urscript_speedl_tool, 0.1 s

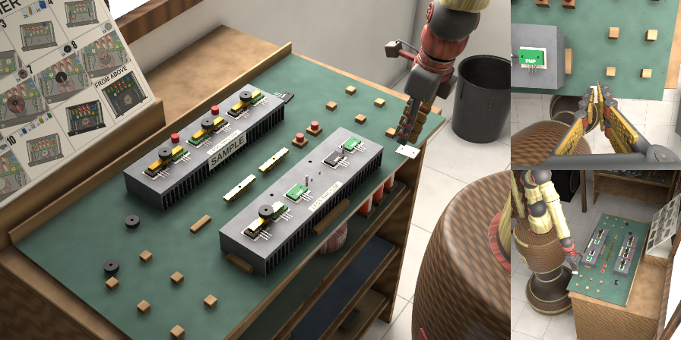R 281 834 1029, -14 99 10, 56 0 83, 6. Base. Camera 890, -1 67 74, 100 2 0

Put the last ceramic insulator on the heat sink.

speedl(in_tool([-0.050, 0.014, 0.026, 0.00, 0.00, 0.00]), a=5)
rq_move(178)
set_base([0.000, 0.000, 0.00])
